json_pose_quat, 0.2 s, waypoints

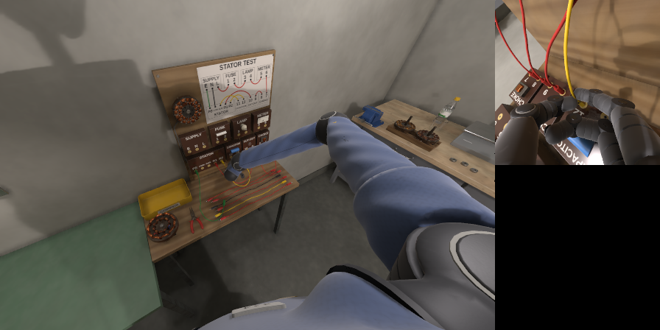R 955 -274 120, 80 -43 -42, 21 86 -46, 0, tips 0 -11 167, 15 3 171, -15 -25 120. Base. Head -20 45. Camera 135 -34 931, 66 -23 -72, -34 -94 0
{"arm": {"position": [0.955, -0.274, 0.120], "rotation": [0.467, -0.020, 0.844, -0.264], "gripper": 0.000, "thumb": [0.000, -0.011, 0.167], "index": [0.015, 0.003, 0.171], "middle": [-0.015, -0.025, 0.120]}, "base": [0.000, 0.000, 0.000], "head": [-0.342, 0.792]}

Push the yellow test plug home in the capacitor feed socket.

{"arm": {"position": [0.962, -0.273, 0.121], "rotation": [0.467, -0.014, 0.844, -0.262], "thumb": [0.000, -0.002, 0.161], "index": [0.015, -0.013, 0.161]}}
